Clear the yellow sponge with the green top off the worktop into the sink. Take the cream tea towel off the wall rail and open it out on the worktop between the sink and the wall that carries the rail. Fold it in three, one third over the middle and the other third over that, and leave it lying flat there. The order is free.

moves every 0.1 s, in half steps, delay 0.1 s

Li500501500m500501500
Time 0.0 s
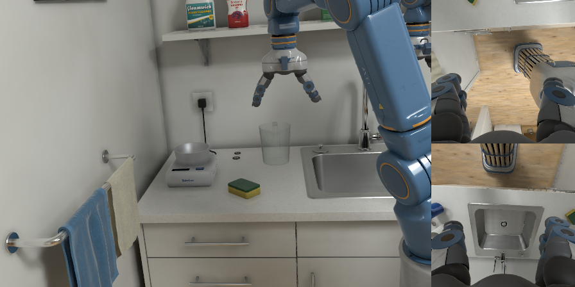C517 R627560543500600500401500514114t500428616i515570617m485570617e668511478 L538559519500600500599500487114t500572616i515429617m485429617e561502445

L499504504501498501500t500495500i500506500m500506500
L496514513503494500500t500488500i500512500m500512500
L490530530506488500500i500512500m500512500
L485548547509482503500t500489499i500511499m500511499
L481562562511476506500t500498500i500501500m500501500
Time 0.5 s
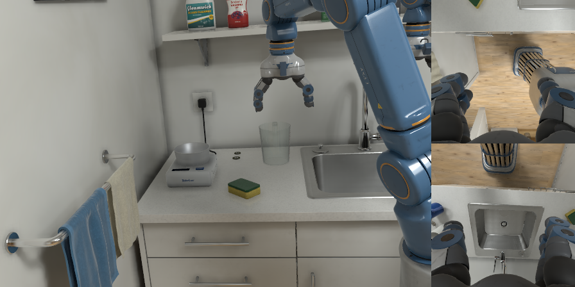C517 R627560543500600500401500514114t500428616i515570617m485570617e668511478 L537565525499600504600501496096t500561616i515442618m485442618e560503449

L476572572514470506500t500487502i500510501m500510501
L475578577517468506500t500497500i500502500m500502500
L474580578517468506500t500490500i500509500m500509500
L475580579517468506500t500502499i500499499m500499499
L475578579517468506500
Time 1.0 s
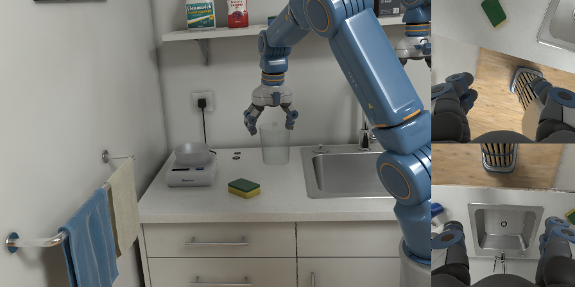C517 R627560543500600500401500514114t500428616i515570617m485570617e668511478 L530586546491598516597505525080t500552617i515449618m485449618e555508467

L475578579517470506500t500504499
L475578579517472506500
L477578578514474506500
L477578578513476504500
L478574574513478504500
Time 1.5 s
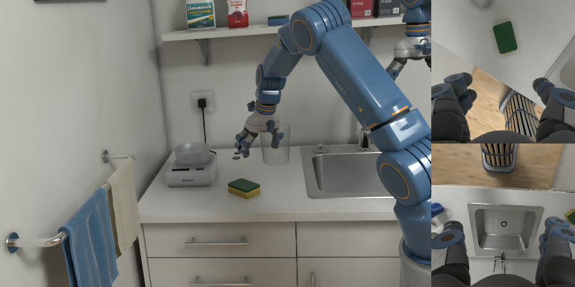C517 R627560543500600500401500514114t500428616i515570617m485570617e668511478 L523608567482595525587504550087t500556616i515446617m485446617e552520488

L481564565513480504500
L485548550509484503500
L489530531506490503500
R500498497 L494516517
L497504506501498501500
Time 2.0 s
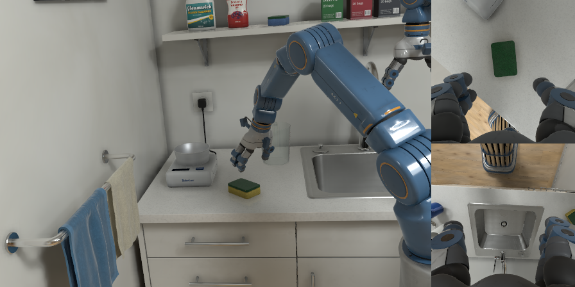C517 R627560543500600500401500514114t500428616i515570617m485570617e668511478 L519620579476593528580502560087t500556616i515446617m485446617e553530500

L500500500
hold
hold
L499504501
L496512504
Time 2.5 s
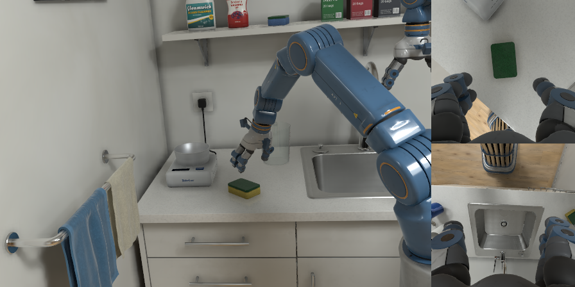C517 R627560543500600500401500514114t500428616i515570617m485570617e668511478 L519621580476593528580502560087t500556616i515446617m485446617e553531501

L493526510
L490542516
L487556518501502499500
L486564520t500499500i500501500m500501500
L485562518t500495500i500505500m500505500
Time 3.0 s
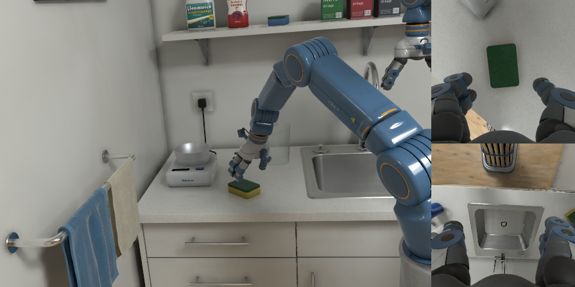C517 R627560543500600500401500514114t500428616i515570617m485570617e668511478 L517633584477593529580502560087t500556616i515446617m485446617e551540507

L486554517501500501500
L490544513t500498500i500501500m500501500e490540516
L492534509t500496500i500503500m500503500
L494522506t500498500
L497514503t500496500i500503500m500503500
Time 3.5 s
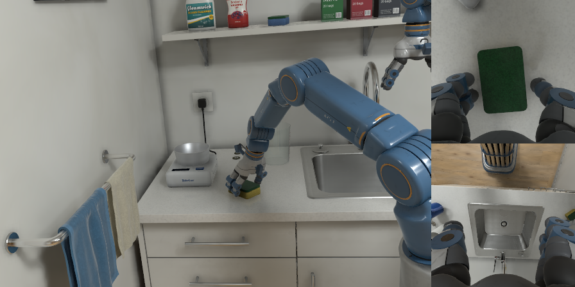C517 R627560543500600500401500514114t500428616i515570617m485570617e668511478 L514644587476593529580502560078t500551616i515450617m485450617e549551511

L499506501t500499500i500501500m500501500
L500502500
hold
Lt500496500i500504500m500504500
Lt500491500i500509500m500509500
Lt500488500i500512500m500512500
Lt500488500i500512500m500512500
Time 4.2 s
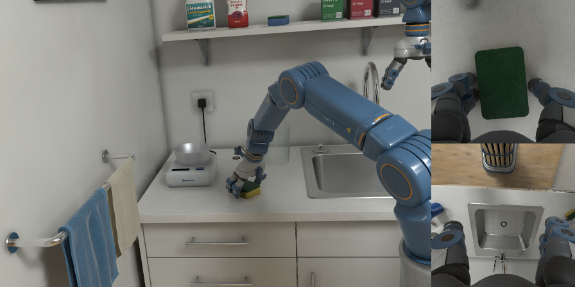C517 R627560543500600500401500514114t500428616i515570617m485570617e668511478 L514645588476593529580502560067t500545616i515455617m485455617e549552512

Lt500499500i500501500m500501500
Lt500495499i500504499m500504499
Lt500492498i500507499m500506499
Lt500490498m500508499
Li500507499
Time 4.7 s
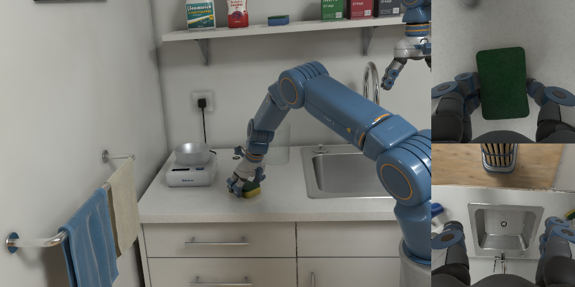C517 R627560543500600500401500514114t500428616i515570617m485570617e668511478 L514645588476593529580502560053t500538615i515462617m485462617e549552512

Lt500493499i500506499m500507499
Lt500493499i500507499
Lm500506499
Lt500494499m500506499
Lt500494499i500506499m500507499
L500498500i500506499
L501488499
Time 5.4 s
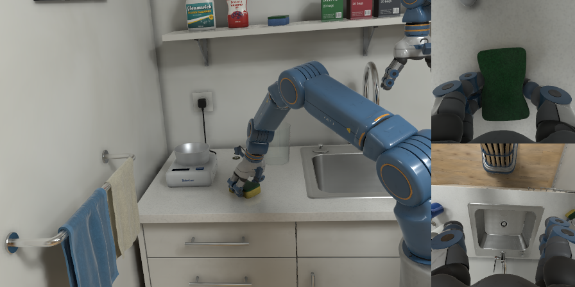C517 R627560543500600500401500514114t500428616i515570617m485570617e668511478 L514645588476593529580502560042t500532615i515467617m485467617e549552512

L501476496i500504499m500504499
L504456493t500497499m500503499
L508440491t500498500i500502500m500502500
L520434491t500499500
L532438496i500501500m500501500
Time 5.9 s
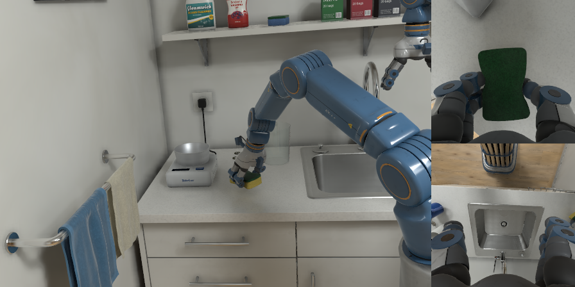C517 R627560543500600500401500514114t500428616i515570617m485570617e668511478 L516633586476593529580502560044t500533616i515467617m485467617e551542508

L554454502
L575472509t500498500
L592486515e544480510
L601496518i500502500
L603500518t500498499
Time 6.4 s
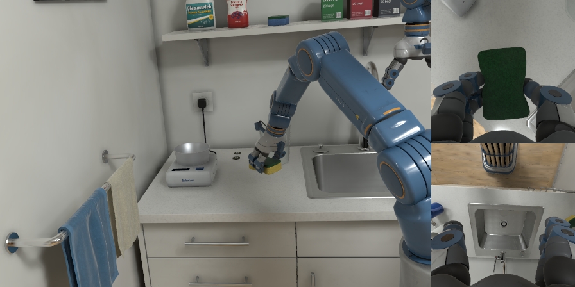C517 R627560543500600500401500514114t500428616i515570617m485570617e668511478 L537626589476593529580502560046t500535616i515466618m485466618e562535508

L602502519500502500500m500502499
L595502518500508500500
L585504514503514500500
L572508512504522501500t500494499i500504499m500504499
L562510511507528501500t500492498i500506498m500506499
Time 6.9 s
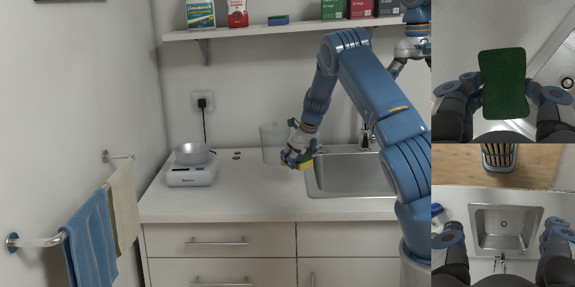C517 R627560543500600500401500514114t500428616i515570617m485570617e668511478 L562627594479592533586501551048t500536616i515465618m485465617e574534512

L557510508507534501500t500491498i500508498m500507499
L554510508507536501500i500507498
L552512510507536501500t500495499i500505499m500505499
L552512510507536501500t500497499i500503499m500503499e494506503
L551512508507536501500
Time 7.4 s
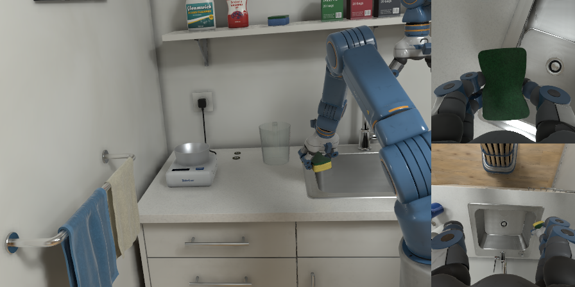C517 R627560543500600500401500514114t500428616i515570617m485570617e668511478 L577631596490589544598501520042t500533616i515468617m485467617e576534512

L551512508507536501500t500498500i500502500
L554512508507538501500t500498500m500502500
L554512508507538501500t500498500i500502500
L551512508507536501500
L548510508507534501500t500498499i500502499m500502499
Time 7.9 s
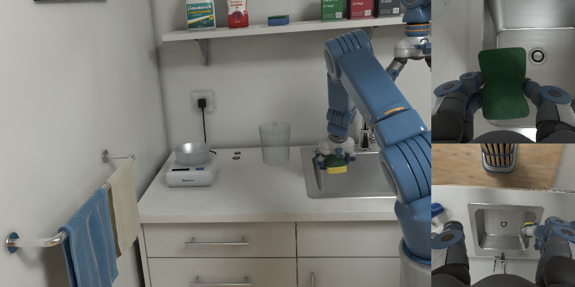C517 R627560543500600500401500514114t500428616i515570617m485570617e668511478 L591634599506586551599502485045t500534616i515466618m485466618e574537514

L545510508507532501500
L538508507506528500500
L527506504503518500500
L516502501503512500500t500496499
L508502500t500494499i500505499m500505499
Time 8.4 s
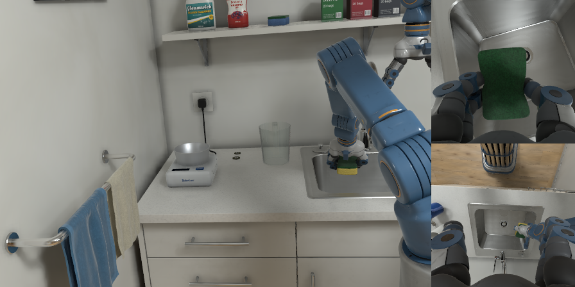C517 R627560543500600500401500514114t500428616i515570617m485570617e668511478 L600636600516584552593504464047t500535616i515466618m485466618e571541516

L503500500t500493499i500506499m500506499
hold
Li500505499m500505499
L500500500t500497499i500503499m500503499
L503510503
L504524507t500498499
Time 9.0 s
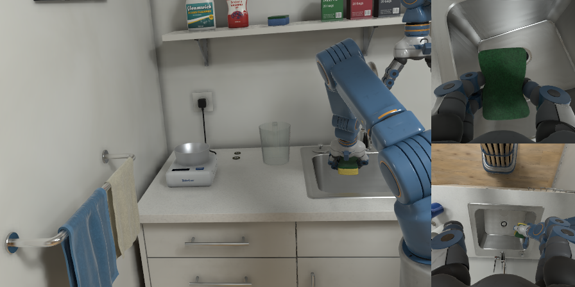C517 R627560543500600500401500514114t500428616i515570617m485570617e668511478 L601637601517584552593504464044t500534616i515467617m485467617e572542516

L507544516503500500500i500502500m500502500
L510562524
L512578531503500500500
L513590535503500500500
L516594535504500499500t500497499
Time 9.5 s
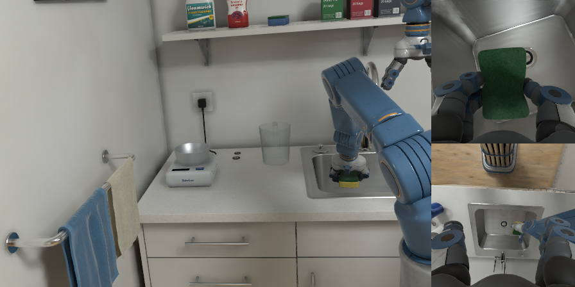C517 R627560543500600500401500514114t500428616i515570617m485570617e668511478 L603656608517583554593505464046t500535616i515466618m485466618e577559524

L516592535504500499500
L514586534
Re499500501 L513580530503500500500t500497500e506610506
L513568527504500499500
L509556523
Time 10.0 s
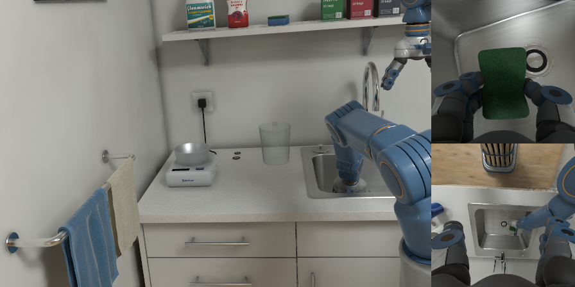C517 R627560543500600500401500514114t500428616i515570617m485570617e668511478 L608679617518581556593505463047t500535616i515466618m485466618e580588527

L506542517
L503530511t500497499
L501518507
L501510504i500502499m500502499
Lt500501500i500498500m500498500
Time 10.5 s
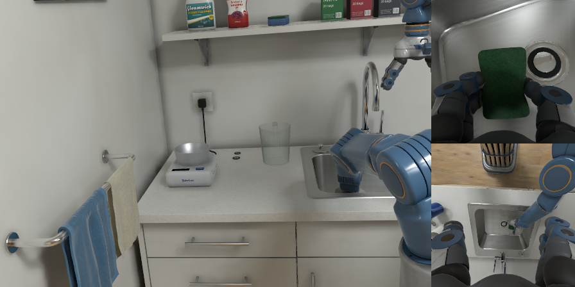C517 R627560543500600500401500514114t500428616i515570617m485570617e668511478 L608686620518581556593505464047t500536616i515466618m485466618e583601526

Lt500508500i500492500m500492500
Lt500512499i500489499m500489499
Lt500511499i500489499m500490499
Lt500509499i500491499m500492499
Lt500504500i500496500m500496500
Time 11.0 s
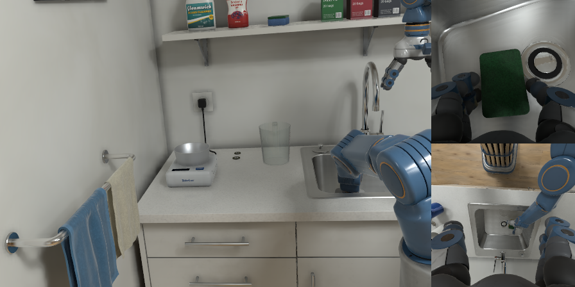C517 R627560543500600500401500514114t500428616i515570617m485570617e668511478 L609686620518581556593505464070t500547616i515454617m485455617e583602525

Lt500501500i500499500
hold
Lt500499500
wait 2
L497486494t500497500i500503500m500503500
L494470489t500495500i500505500m500505500
L490444479t500495500
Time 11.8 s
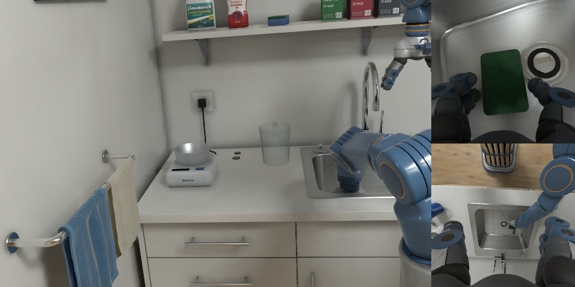C517 R627560543500600500401500514114t500428616i515570617m485570617e668511478 L608683619518581556593505464069t500547616i515455617m485455618e581596527

L486424469t500495500i500505500m500505500
L479404462t500498500i500502500m500502500
L476392456t500498500i500502500m500502500
L474386455t500497500i500502500m500502500
L474388455t500494499i500505499m500505499
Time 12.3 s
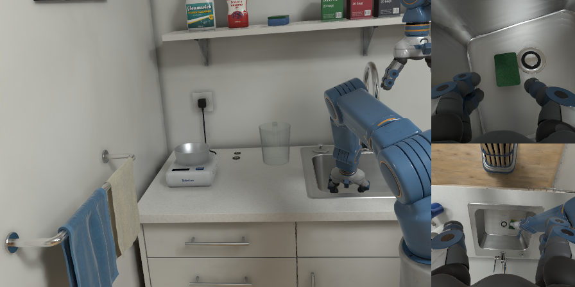C517 R627560543500600500401500514114t500428616i515570617m485570617e668511478 L602658609518580557593505464061t500542616i515459618m485458618e578560525

L467396456500500503500t500499500i500501500m500501500
L456406456503498503500t500498500i500502500m500502500
L435426455506496506500t500494500i500507500m500507500
L413446454510494510500t500489500i500512500m500512500
L398462456514492511500t500498500i500502500m500502500e525444466
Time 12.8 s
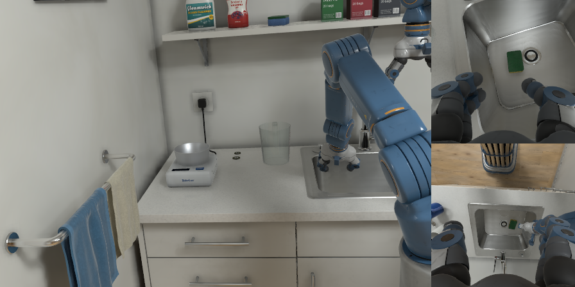C517 R627560543500600500401500514114t500428616i515570617m485570617e668511478 L586635597513578561594511467048t500536616i515465617m485465617e575535513

L387472456516492513500t500499500i500501500m500501500e525460474
L381476456516490513500t500496500i500504500m500504500e511472480
L378478456516490513500t500497500i500503500m500503500e497480483
L378478456516490513500t500495499i500505499m500505499e486488486
L379478454517490514500t500497500i500504500m500504500
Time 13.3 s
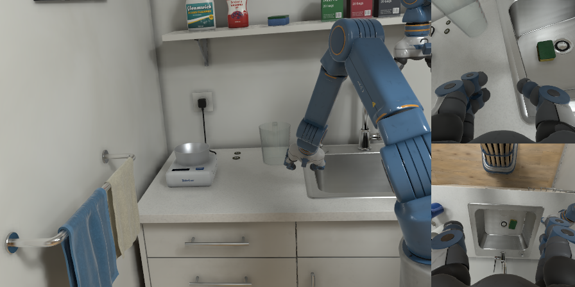C517 R627560543500600500401500514114t500428616i515570617m485570617e668511478 L554629584498569573594526478039t500531616i515469617m485469617e576527507

L382480454516490515500i500502499m500502499
L387484453516488518500t500496499i500503499m500504499
L395492450514486525500t500499500i500501500m500501500e496514513
L405502446513484532500t500497499i500502500m500502500e514526528
L418512441513482541500t500501501i500500501m500500501e526546542
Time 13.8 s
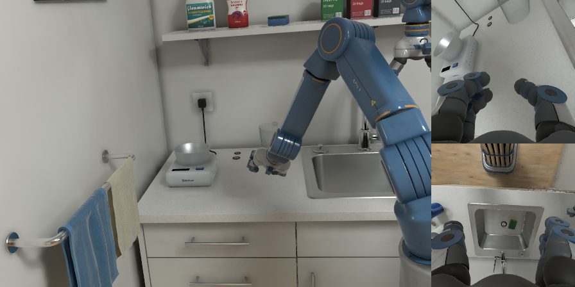C517 R627560543500600500401500514114t500428616i515570617m485570617e668511478 L525625571476555580588547494033t500528615i515472617m485472617e573529508

L425518437512480548500t500499500i500501500m500501500e533564552
L427522437510478549500t500501501i500500501m500500501e529582556
L429522435512478551500e516596555
L427522434512480551500e506610551
L427524434512480551500t500501500
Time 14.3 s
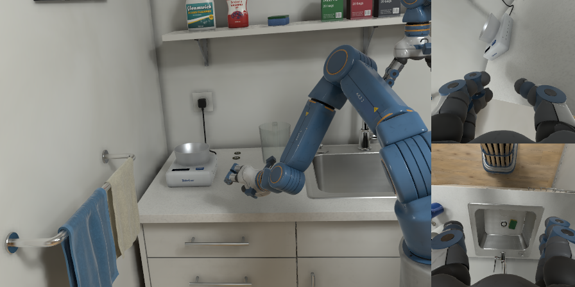C517 R627560543500600500401500514114t500428616i515570617m485570617e668511478 L504631553442527577557581515033t500528616i515472618m485472618e578552522

L427526437512478551500
L429526435512478551500
L429524435512478548500
L427524434512478548500m500500499
L427524434510478549500
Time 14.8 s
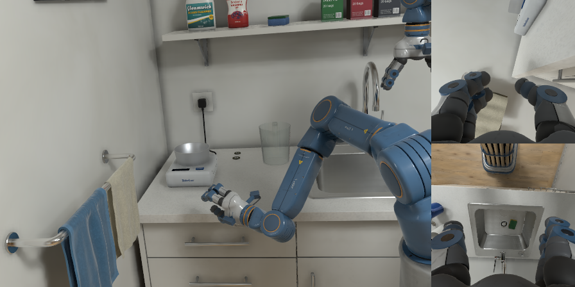C517 R627560543500600500401500514114t500428616i515570617m485570617e668511478 L484637536424486564509595531034t500529616i515472618m485473618e567584525

L426526435510478547500
L422528434506474540500
L416530434502470533500
L412534436497466523500
L408536437494462514500
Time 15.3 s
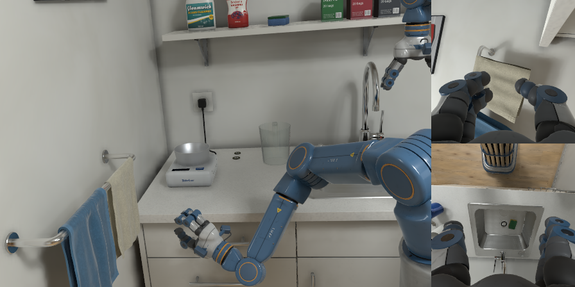C517 R627560543500600500401500514114t500428616i515570617m485570617e668511478 L462646518420457543468590530034t500529616i515472618m485473617e549608513

L403538438494460511500
L403538438494460509500
L412534444494464506500
L425528454494470506500
L447520468494478503500
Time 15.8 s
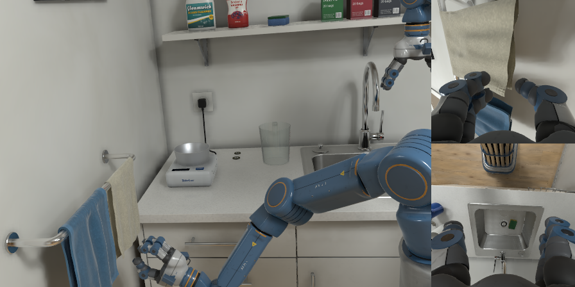C517 R627560543500600500401500514114t500428616i515570617m485570617e668511478 L438655502415450516452587511034t500529616i515472618m485473617e534623493

L469512480497486500500
L484504493
hold
hold
hold
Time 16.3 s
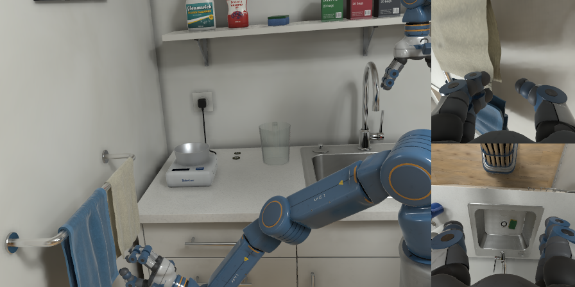C517 R627560543500600500401500514114t500428616i515570617m485570617e668511478 L434657500414450511451587507034t500529616i515472618m485473617e531626487

hold
L499496501499500501500
L497490500
L494482497500500503500
L493474499500500506500
L491468497500500506500
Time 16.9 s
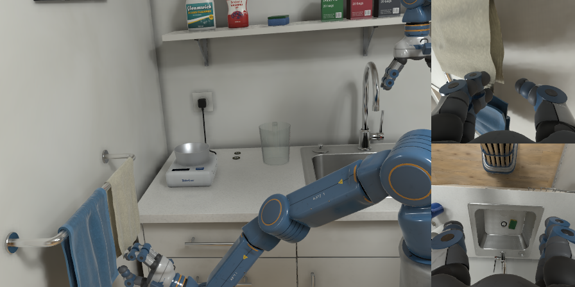C517 R627560543500600500401500514114t500428616i515570617m485570617e668511478 L433654500415449511449586507034t500529616i515472618m485473617e531624487

L493464499500500506500
L497462500
L499466499501500504500
L500470500501500504500
L500476497500500503500
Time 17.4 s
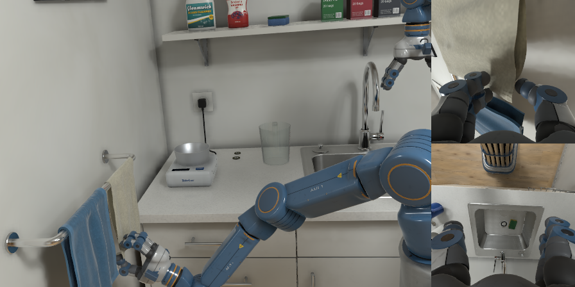C517 R627560543500600500401500514114t500428616i515570617m485570617e668511478 L432645499417445511445583507034t500529616i515472618m485473617e530618492

L501482499500500503500
L500490500t500497500i500504499m500502500e506500506
Lt500495500i500506499m500504500
L500502500
L499506499t500495500i500505500m500504500
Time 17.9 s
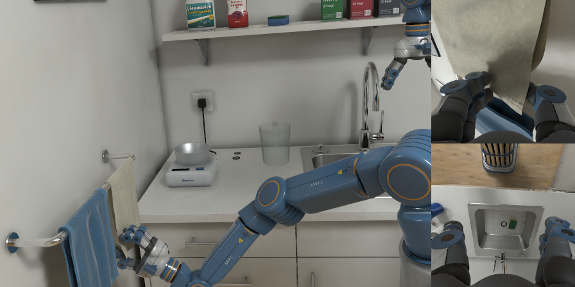C517 R627560543500600500401500514114t500428616i515570617m485570617e668511478 L432642500418444511444583507029t500526616i515476617m485474617e530617493

L496506499t500495500i500505500m500504500
L497504500t500495500m500504500
L499504499t500495500i500505500m500504500
L497504500t500495500i500505500m500505500
L497504500t500495500i500505500m500505500
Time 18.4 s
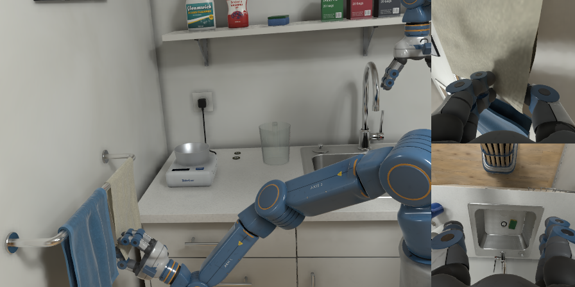C517 R627560543500600500401500514114t500428616i515570617m485570617e668511478 L431643499418444511444583507017t500520616i515481618m485479617e530619491

L497504500t500495500i500506500m500505500
L497506500t500495500i500507502m500505500
L496506499t500495500i500507502m500505500
L496506499t500495500i500508501m500506503
L497504500t500494500i500507499m500507503
